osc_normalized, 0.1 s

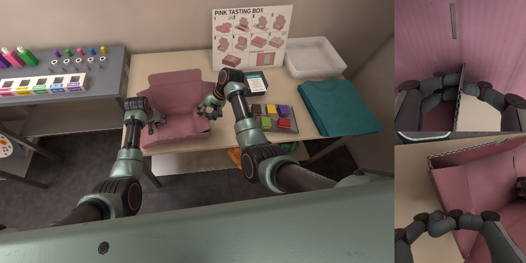R 567 -97 72, -1 39 -92, 19 91 38, 11, tips 0 -33 138, 12 -22 98, -12 13 150. L 599 124 13, 29 -12 -95, 4 99 -12, 0, tips 0 10 128, 12 -5 130, -12 -6 131. Base. Camera 118 -9 747, 49 -6 -87, -13 -99 0

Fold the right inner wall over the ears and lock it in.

[0.003, 0.023, -0.010, -0.041, 0.039, -0.134, 0.88, 0.000, 0.000, 0.000, 0.000, 0.000, 0.000, 0.000, -0.006, -0.001, 0.025, -0.005, 0.060, 0.007, -0.018, -0.003, 1.00, 0.000, 0.000, 0.000, 0.000, 0.000, 0.000, 0.000, 0.000, 0.000, 0.000, 0.000, 0.000]
